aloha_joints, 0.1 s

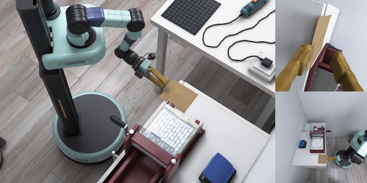R joints -3 97 108 45 -93 108, 371 -145 823, 69 -68 -25, 17 -18 97, 32. Torso joints 771. Camera 157 -972 2344, 6 47 -88, 99 -14 -1
[-0.046, 1.690, 1.879, 0.791, -1.616, 1.886, 0.32, 0.771]

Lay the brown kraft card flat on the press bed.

[-0.033, 1.806, 1.704, 0.801, -1.635, 1.847, 0.32, 0.771]
